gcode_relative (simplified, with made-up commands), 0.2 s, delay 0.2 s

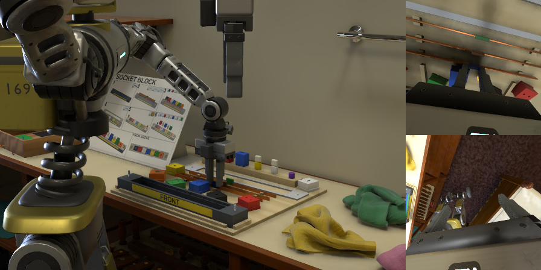R 313 -345 1229, 0 0 -100, 0 -100 0, 110. L 304 440 819, 0 0 -100, 74 -68 0, 25. Base. Camera 273 -1180 1361, 0 97 -24, 100 0 0

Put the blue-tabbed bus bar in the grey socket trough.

T2 G91 G1 X-6.3 Y-6.8 Z12.4 A0.0 B0.0 C0.0 S20.0
